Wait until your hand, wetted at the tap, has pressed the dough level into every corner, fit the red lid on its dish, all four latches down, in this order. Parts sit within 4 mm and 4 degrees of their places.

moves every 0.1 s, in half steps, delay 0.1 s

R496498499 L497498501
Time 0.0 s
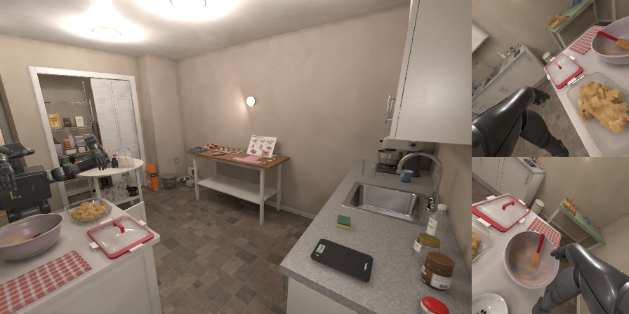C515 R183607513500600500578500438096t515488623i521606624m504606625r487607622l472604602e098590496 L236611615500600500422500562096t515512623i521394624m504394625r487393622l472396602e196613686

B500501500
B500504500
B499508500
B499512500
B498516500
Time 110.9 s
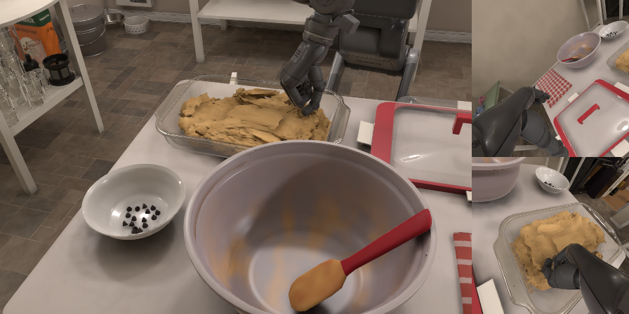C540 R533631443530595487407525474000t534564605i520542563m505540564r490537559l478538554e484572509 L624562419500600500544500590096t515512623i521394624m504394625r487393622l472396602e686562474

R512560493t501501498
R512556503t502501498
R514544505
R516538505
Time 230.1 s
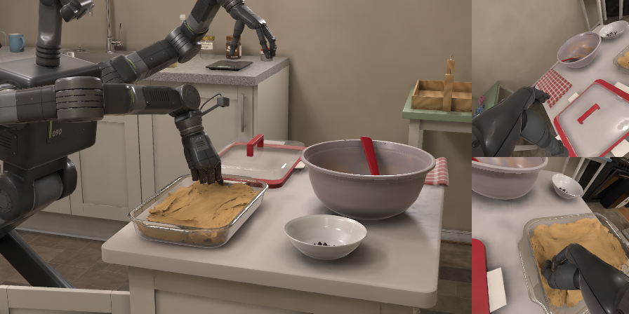C516 R487628652509594532541526412000t532561607i520542563m505541564r490538558l478537554e418564602 L512559742500600500411500545096t515512623i521394624m504394625r487393622l472396602e458559805

Rt503506494m500500501
hold
Rt501503497
R495486491500498500500t500502498
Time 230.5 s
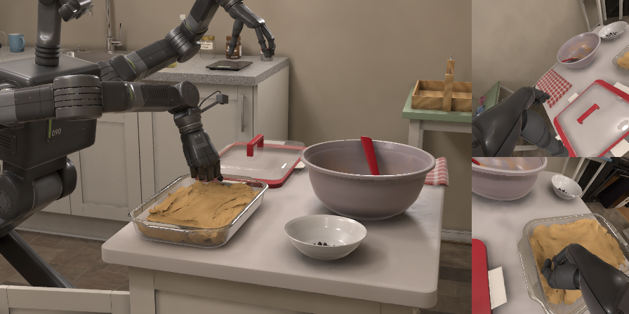C516 R486627652508594532541526413000t534564604i521542563m505540564r490538558l478537554e418564602 L512558742500600500411500545096t515512623i521394624m504394625r487393622l472396602e458559804

R488458471500494500500
R478440446500488500500
R468450419500482500500t500501499
R462474398500476500500
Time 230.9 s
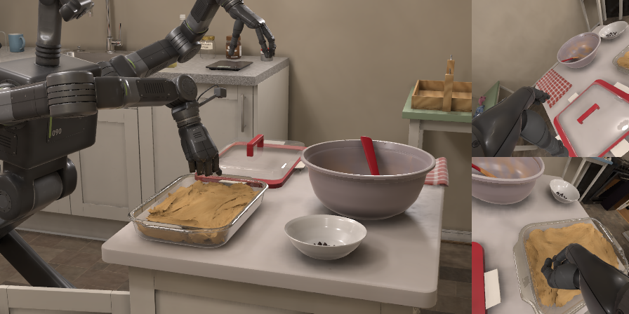C516 R485621647507594532544526414000t534564603i521542563m505540564r490538558l478537554e414561597 L512559742500600500411500545096t515512623i521394624m504394625r487393622l472396602e458559804

R459490388500474500500
R458492386500474500500
R457492389500474500500
R457492389500474500500
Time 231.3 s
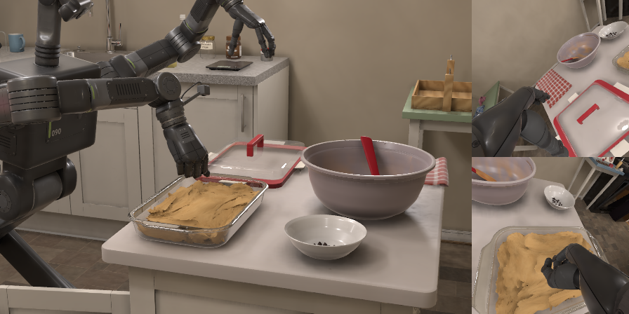C516 R477617627502594533557526422000t534564603i521542563m505540564r490538558l478537554e398561583 L512558742500600500411500545096t515512623i521394624m504394625r487393622l472396602e458559804

R459494391500474500500e413510453
R457494389500474500500e417512461
R459492388500474500500
R459490388500474500500
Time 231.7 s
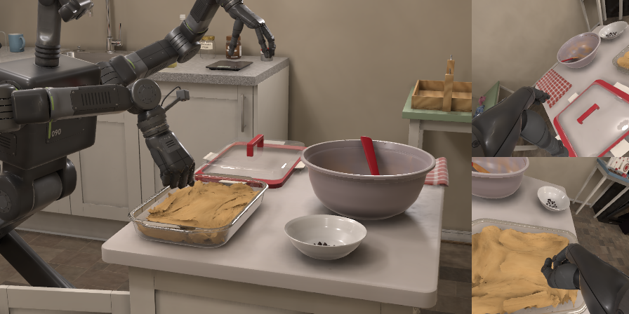C516 R469616606496594533570526433000t534564603i521542563m505540564r490538558l478537554e381564573 L512559742500600500411500545096t515512623i521394624m504394625r487393622l472396602e458560804

R459492391500474500500
R456492387500474500500
R457492389500474500500
R464494404500478500500
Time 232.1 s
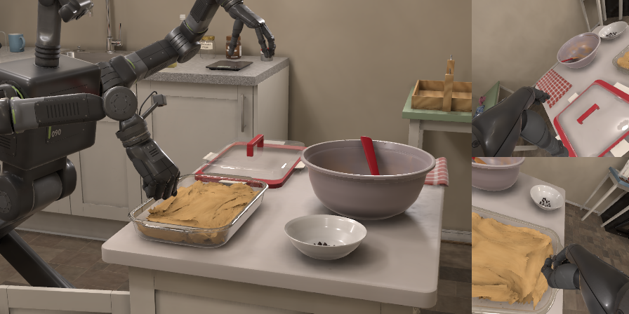C516 R461615584491594532580526446000t534564603i521542563m505540564r490538558l478537554e367568568 L512558742500600500411500545096t515512623i521394624m504394625r487393622l472396602e458560804

R477496444
R490498480
hold
hold
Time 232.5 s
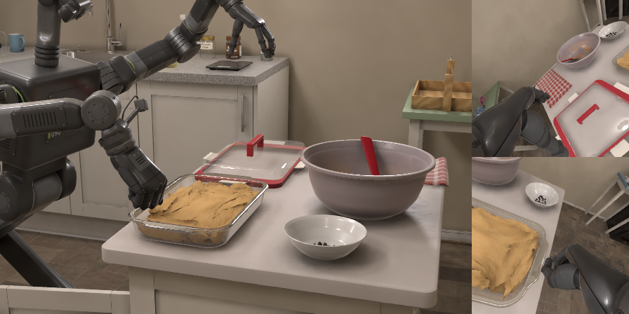C516 R456614572488594531585526455000t534564603i521542563m505540564r490538558l478537554e362570567 L512558742500600500411500545096t515512623i521394624m504394625r487393622l472396602e458560804

hold
R498498501
R500498503
R498496504
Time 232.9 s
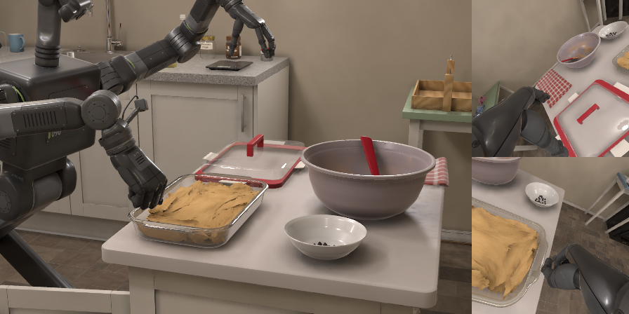C516 R456614572488594531585526454000t534564603i521542563m505540564r490538558l478537554e362570567 L512558742500600500411500545096t515512623i521394624m504394625r487393622l472396602e458560804

R498496504
hold
hold
Rt501504500i500497504m500497505r500498505l501498505
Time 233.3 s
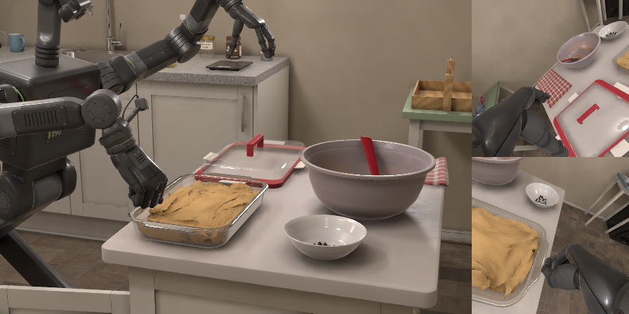C516 R456614572488594531585526454000t534564603i521542563m505540564r490538558l478537554e362570567 L512558742500600500411500545096t515512623i521394624m504394625r487393622l472396602e458560804

Rt505514490i500498505m500501509r500500509l501500508
Ri501499506m501501510r500500509
Rt504511491i501501509m500502510r499501509l498500508
Rt503506495i502502509m500503510r498502510l498501508
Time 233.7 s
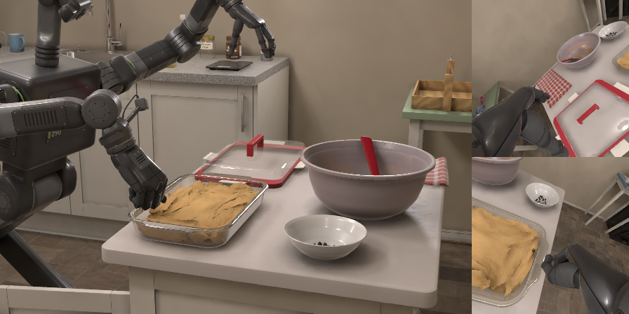C516 R456614572488594531585526454000t539573598i521541567m506540572r490537566l479537561e362570567 L512558742500600500411500545096t515512623i521394624m504394625r487393622l472396602e458560804

Rt503504497i501502509m499504510r498502510l498502508
Ri501503509m500505510r499503510l498503509
Rt501502498i500503509m500505510r500505510l498504508
Rt501502498i500504509m500506510r500505510l499504508
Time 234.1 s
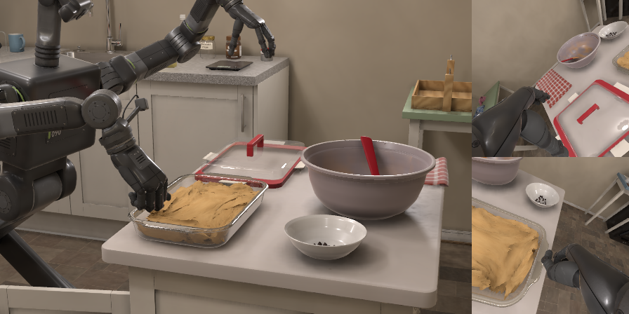C516 R456614572488594531585526454000t544577594i522544576m505544585r488539578l476538571e362570567 L512558742500600500411500545096t515512623i521394624m504394625r487393622l472396602e458560804

Rt501501499i499505509m499507510r500506510l500506508
Rt504501498i499506508m499508509r500507509l500506508
Rt512503491i500507508m500509509r500508509l498505507
Rt513504490i500507508m500510508r500509509l498506507
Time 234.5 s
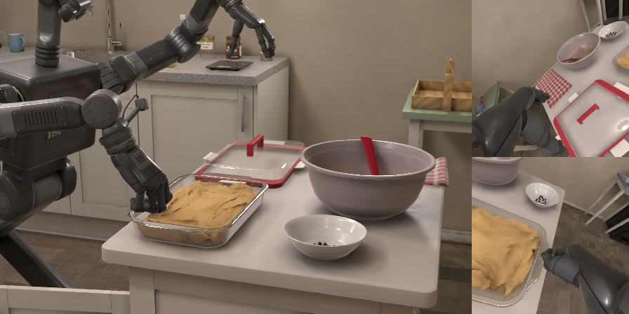C516 R456614572488594531585526454000t545579592i522550587m505552598r488545591l475542581e362570567 L512559742500600500411500545096t515512623i521394624m504394625r487393622l472396602e458560804

R490494487498496494500t511504488i500506507m500511508r500510508l499507507 L500520490t500495501i500505501m500506500r500506500l500504502
R477490467498492484500t508505488i500505506m500512507r500511508l502508506e456502496 L503558475t500489501i500511501m500511500r500511500l500508504
R466486446497488477500t506505489i500503505m500512506r500511507l503510506e435512494 L505594461t500489501i500512501m500512500r500512500l500508504
R460482438499486473500t504504491i500502505m500512506r500512506l503511505e434516496 L505606454t500488500i500512500m500512500r500512500
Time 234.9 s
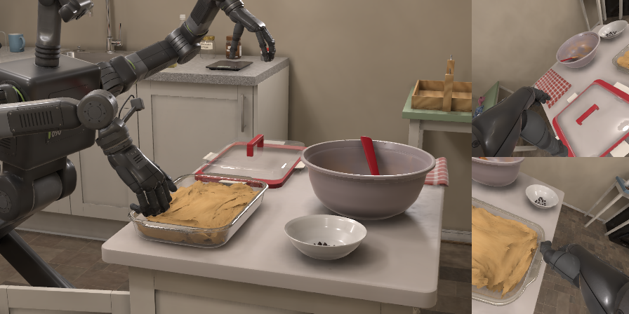C516 R455613570491595530587522456000t560584579i522558597m505565608r488558602l472550590e359571567 L512563740500600500411500545092t515507624i521400625m504399625r488399622l472400604e458561805

R458484436498486471500t502503494i500502504m500509505r500512505l503509504 L506610452t500488500i500511500m500512500r500512500l501506503
R460484438498488471500i500502504m500507504r500509505l503506504 L508608451t500489501i500505500m500503500r500506500l501507503
R468488452499490478500i499502504m500505504r500506504l503504503 L507608454t500498500m500501500r500501500l500508502
R483492475499494488500i499502504m500504504r500505504l502504503 L505608458499498498500t500498500i500501500m500501500r500502500
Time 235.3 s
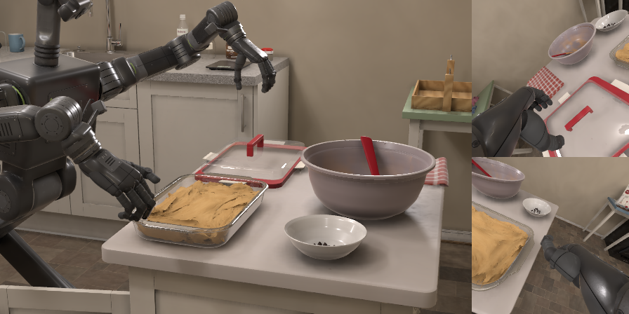C516 R448610557506596528593505464000t564589569i522560602m505578615r488572609l473562597e346574566 L514584730500600500411500545064t515492625i521414626m504413625r488413622l473408608e459567806

R495494494i500502504m500504504r500505503l502504503 L504610466t501484498i500509499m500507499
Ri500502504m499504503r500505503l502504503 L504614479t500500499i500501500m500502500r500502500
Ri500502504m499505503r500504503l502504502 L501592492t500496500i500503500m500503500r500501500e499516506
R498498501i500503504m500505503r500504503l502504502 L499550498t499508500i500497500m500499500
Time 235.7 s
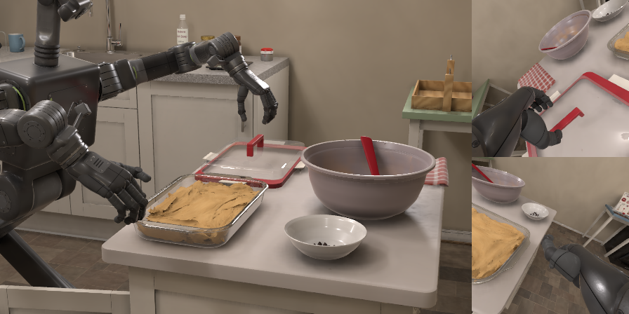C516 R446610554510596528594500467000t564589569i521563608m505583620r488578614l473568601e343575566 L515606723500600500410500545050t516483624i521419625m504416625r488415622l472413609e460572805

Ri500503504m500505503r500504503l502504502
Ri500503504m500505503r499504503l502504502
Ri500503504m500505502r499505502l502504502 L498498501t500502500
Ri500504503r500505502l502505502
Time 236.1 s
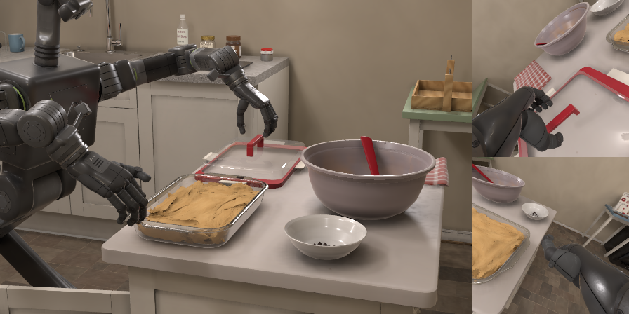C516 R446610554510596528594500467000t564589569i521567613m504590624r488584618l473573604e343575566 L515612723500600500410500545059t515490624i521416625m504415625r488415622l472413609e460572806

Ri500504503r500505502l502505501
Ri500504503r500505502l501505501
Ri500504503r500505502l501505501 L500496503
Ri500504503l501505501
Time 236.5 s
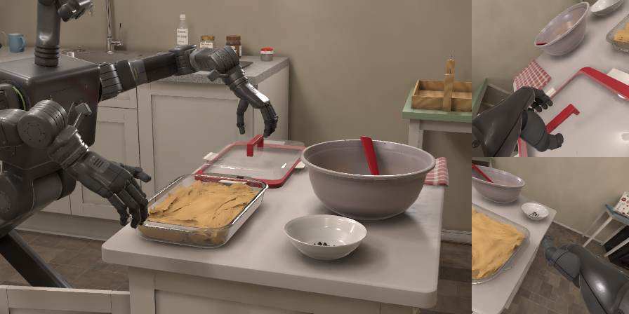C516 R446610554510596528594500467000t564589569i521572617m504593625r488590621l473579606e343575566 L515613723500600500410500544060t515491624i521416625m504415625r488415622l472413609e460572806

Ri500504503l501505500
Ri500504502l501506500
Ri500505502l500505500
Rt499500500i500505502l500504500 L497500500t500496500i500503500m500503500r500503500l500504500
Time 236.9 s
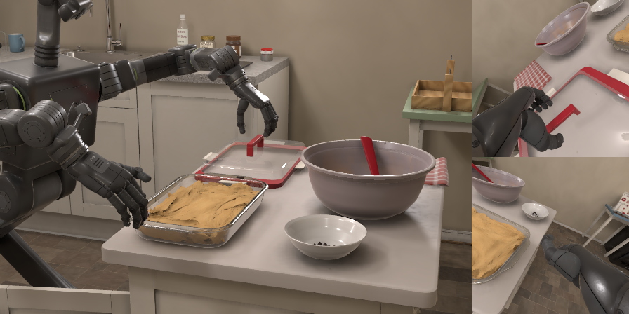C516 R446610554510596528594500467000t564589569i521577621m504593625r488594622l473585607e343575566 L515612723500600500410500544060t515491624i521416625m504415625r488415622l472413609e460572806

Ri500505502l500504500 L497514500t500491500i500509500m500508500r500508500l500509500
Rt498499501i500504502l500504500 L498532501t500489500i500511500m500512500r500512500l500511500
Rt499498503i500505501l500504499 L500542503t500495500i500502500m500501500r500506500l500504500
Rt499498503i500505501l499505499 L498542501t501482497i500508499m500503499r500505500l500503500
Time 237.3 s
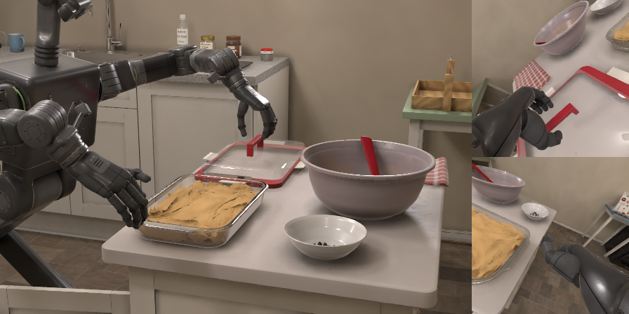C516 R446610554510596528594500467000t563589569i521583624m504593625r488594622l473592607e343575566 L515615723500600500410501544046t515483624i521423625m504422625r488422622l472421609e460573806

Rt500498503i500505501l499505499 L498526501t500499500i500503500m500503500l500502500
Rt500499503i500504501l499504499 Lt501493499i500505500m500504500
Rt500499503i500504501l499505498 Lt501483495i500512498m500508499
Ri500504500l499506497 L498498501t500503501i500500501m500499501
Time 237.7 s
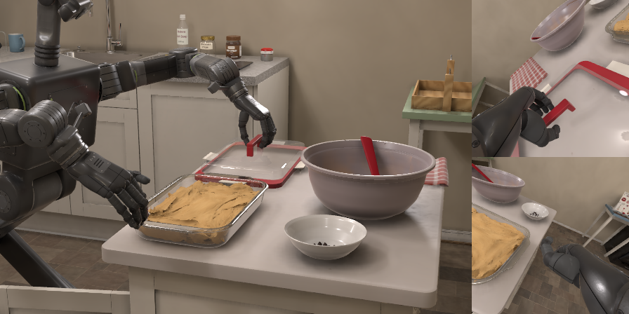C516 R446610554510596528594500467000t562587573i521590625m504593625r488594622l472598606e343575566 L515621723500600500410500544033t515476623i521429625m504426625r488427622l472425609e459575806

Li500497501m500500501
Ri500501500 Lt499510503i500496501m500502501r500506500l501506500
Lm500510500r500511500l501512500
Lm500512500r500512500l500512500
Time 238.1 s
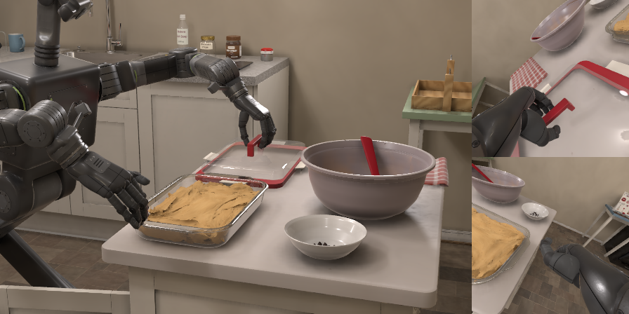C516 R446610554510596528594500467000t562586575i521594625m504593625r488594622l471603603e343575566 L515621723500600500410500544033t515476624i521429626m504428625r488428622l472426609e459575806

Rt499500499 Lt500491498i500505499m500501499r500504500l500503500
Rt500500499 Lt502474493i500514497m500502498r500501500l500501500
Lt500496500i500504500m500503500r500502500l500502500
Rt501501499 Lt500501502i500499501m500503501
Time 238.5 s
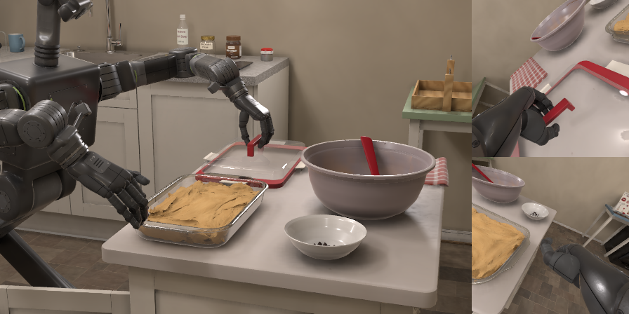C516 R446610554510596528594500467000t562586574i521593625m504593625r488594622l471604603e343575566 L515621723500600500410500544017t515467623i521435624m504435624r488437622l472435609e459575806

Lt499509502i500497501m500500501
Lt501488496i500507498m500501498
Lt503470487i499517494m500508496
Lt505461481i499522492m500511496r500506498
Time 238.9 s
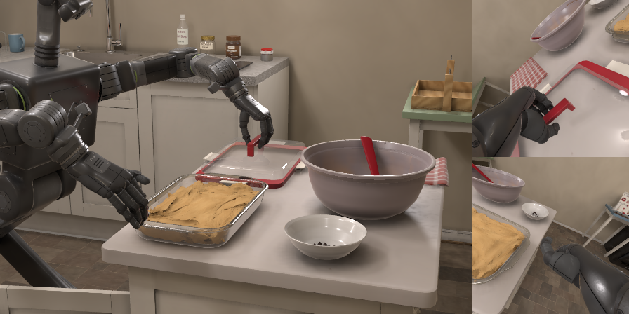C516 R446610554510596528594500467000t563587573i521593625m504593625r488594622l470604603e343575566 L515621723500600500410500545017t515469624i521435625m504438625r488439622l472439609e460575806

Lt504467483i499520492m500510496r501507497l500502500
Lt503475487i499521492r501508497l501503499
Lt501482491i499518493m500502500l501505499
Lt500485493i499516494m501500501r500504499
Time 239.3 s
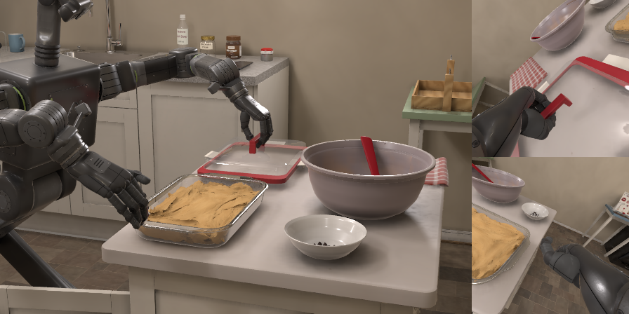C516 R446610554510596528594500467000t563587573i521593625m504593625r488594622l470604603e343575566 L515621723500600500410500545000t517454619i521440623m504446621r488444620l472439609e459575806

Rt500499500 Lt500487494i500513496m500499501r500502499l501502500
Rt499499500 Lt499490496i500510497m500498501r500501500
Lt498494498i501509498m500497501
Rt499500500 Lt498496499i500508498m500498501r500501500
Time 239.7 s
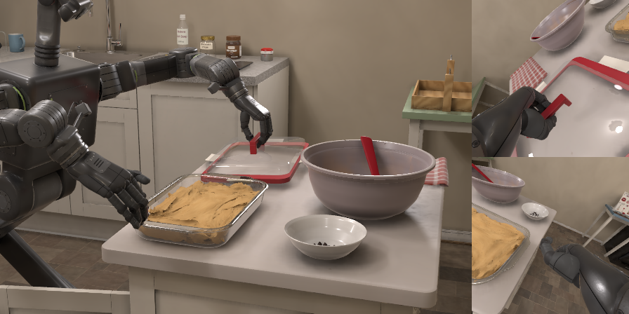C516 R446610554510596528594500467000t562586573i521593625m504593625r488594622l471604603e343575566 L515621723500600500410500544000t517456621i520440624m504446623r488445620l472441609e459575806

Rt501500500 Lt497496499m500500501
L497494500t497496499i500506498
Lt498497499i500505499r500500501
L497494500500500500500t499498499i500504499m500499500
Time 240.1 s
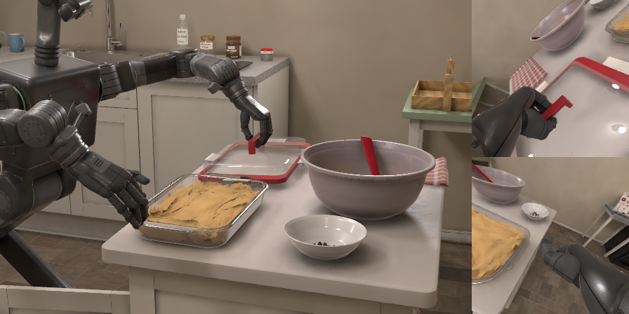C516 R446610554510596528594500467000t563586573i521593625m504593625r488594622l470603603e343575566 L515621723500600500410500544001t515459622i521442624m504444624r488445621l472441609e460575806

Lt499499500i500503500
Lt499500500i500502500
L498492501m500499501l501500500
L498476501500500500500t499500500i500501500l500499500
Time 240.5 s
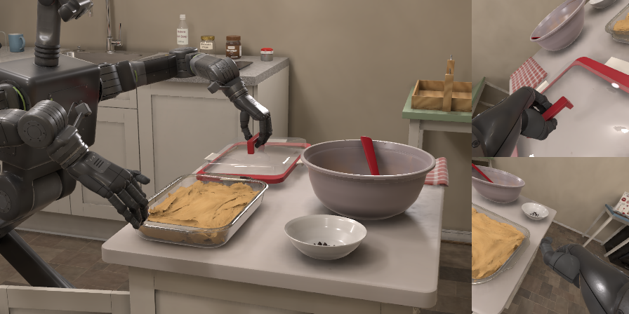C516 R446610554510596528594500467000t563586573i521593625m504593625r488594622l471604602e343575566 L515621723500600500410500544004t515461623i521442625m504444624r488445622l473441609e460575806

L498456501501500502500t500500501
Rt499501499 L496436501503502508500t500501501i500501500
L493424500507502515500
L492414496507504520500i501500500
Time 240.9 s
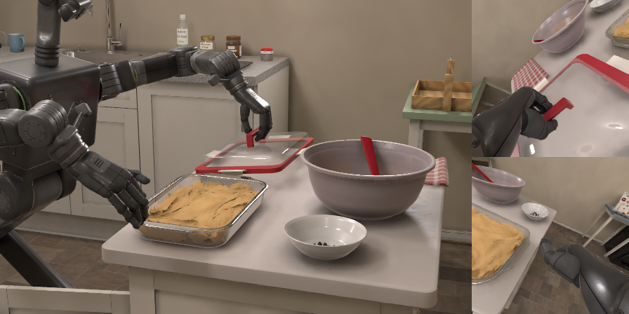C516 R446610554510596528594500467000t563586573i521593625m504593625r488594622l471604603e343575566 L515615723498600501411498545006t515463624i521442625m504443625r488444622l472440609e460573805

L488414484507504520500e526456462
Rt501500500 L477426457508504517500e534454449
L469444428507502512500i499501500e540452437
Rt501499501 L464472404503502508500e542460427
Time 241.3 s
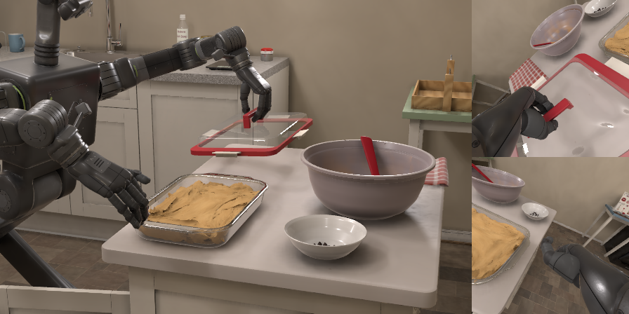C516 R446609554510596528594500467000t562587572i521593625m504593625r488594622l470603603e343575567 L512599720486599506413485546007t515464624i522441625m504443625r488444622l472440609e465566799

L464484394e540466424
Rt500499502 L460496392e536468422
L461498394e532468417
L463498392500502500500
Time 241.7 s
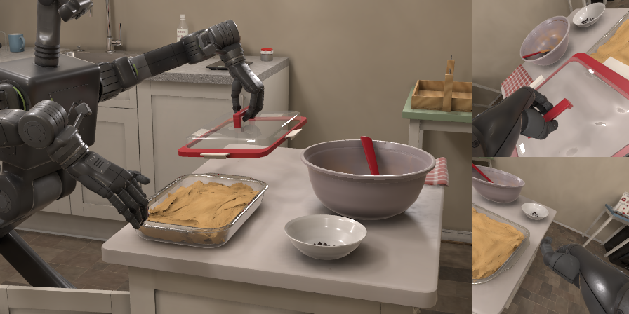C516 R446610554510596528594500467000t563586573i521593625m504593625r488594622l471604603e343575566 L505596701482598508414481547007t515464624i521440626m504443625r488444622l472440609e473559784

L463496390
R498496501t500500499 L461498391
Rt500501499 L461498391
Rt499501498 L461498394t501500499e511482396
